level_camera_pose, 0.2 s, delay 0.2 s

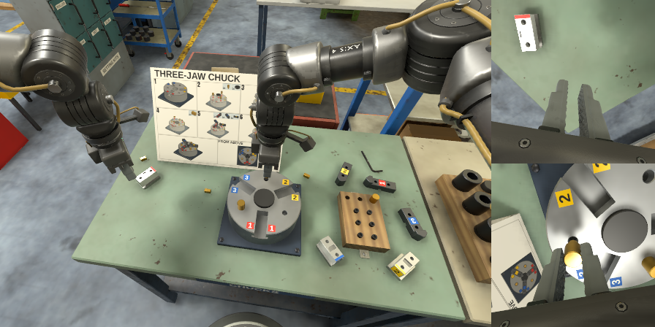R 60 519 391, 1 100 0, -14 0 -99, 19. L -288 481 353, 0 100 0, 53 0 -85, 14. Base. Camera 652, 0 78 62, 100 0 0
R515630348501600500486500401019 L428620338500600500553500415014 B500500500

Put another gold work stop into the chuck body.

R515630348500600500486500401000
